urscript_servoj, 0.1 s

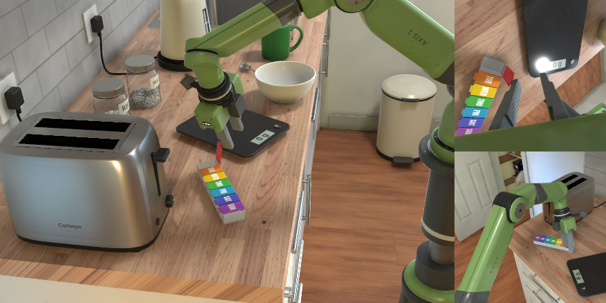R joints -35 46 70 -47 94 13, 417 201 68, 0 -39 -92, 0 -92 39, 37. Camera -81 1079 663, 43 -73 -53, -88 -48 -5
servoj([-0.6110, 0.8034, 1.2250, -0.8217, 1.6356, 0.2311])
rq_move(164)

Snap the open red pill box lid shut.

servoj([-0.6182, 0.8734, 1.0793, -0.8571, 1.7321, 0.1714])
